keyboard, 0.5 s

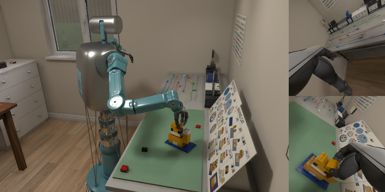R 181 629 1074, 0 100 0, 68 -1 74, 26, tips 15 26 124, 23 67 125, 6 67 125. L -185 505 2033, 0 100 0, -91 0 -42, 96, tips 15 12 123, 21 -106 124, 4 -106 125. Base. Camera 781, -1 39 92, 100 3 0

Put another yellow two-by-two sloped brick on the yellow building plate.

R> f8 x15
